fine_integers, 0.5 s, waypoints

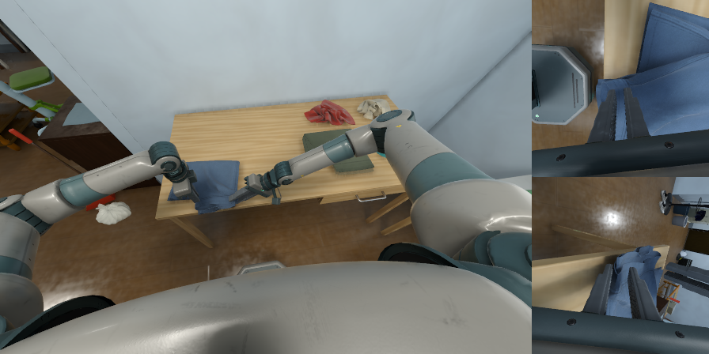R 466 72 835, 0 79 -62, 0 62 79, 26. L 481 224 872, 0 0 -100, 98 20 0, 13. Base. Head -9 57. Camera 125 -10 1525, 53 -8 -84, -15 -99 0
46575,7197,83547,86,28211,13759,2570,48064,22433,87199,-19787,-24351,2,1309,0,0,0,-1515,10006

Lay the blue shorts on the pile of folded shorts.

46513,3689,83982,95,28282,13644,2569,48060,22400,87205,-19787,-24350,5,1309,2,0,0,-1512,10004
